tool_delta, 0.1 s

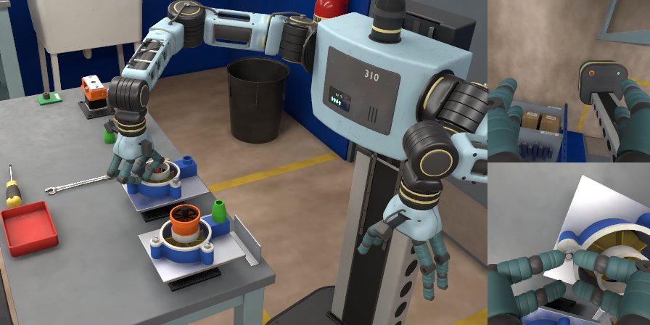R -220 738 1053, 0 100 0, 64 0 77, 7, tips 19 -11 109, 19 12 109, -19 12 108, -19 -11 109. L 281 637 691, 0 100 0, -64 0 77, 112, tips 19 66 131, 19 -66 131, -19 -66 131, -19 66 131. Base. Camera 1682, 2 54 84, 100 -3 0

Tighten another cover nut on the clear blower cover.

R500499500500500506499t500499500i500501500m500496501r500505500 L500500500 B500500500
